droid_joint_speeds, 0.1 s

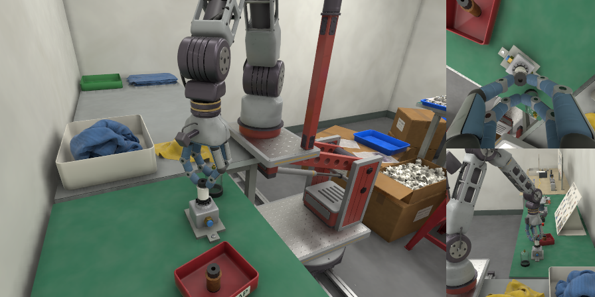R joints -44 22 118 0 40 95, 633 322 117, 0 0 -100, 63 -78 0, 16, tips 18 -16 146, 18 16 146, -18 6 143, -18 -6 143. Torso joints 372. Camera 798 779 433, -37 -81 -45, -92 40 1

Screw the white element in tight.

[-0.10, 0.03, -0.06, -0.05, 0.02, 2.37, 0.99, -0.001, 0.000, 0.010, 0.000, 0.011, 0.011, 0.000, 0.001, 0.010, 0.000, -0.011, 0.011, 0.000]
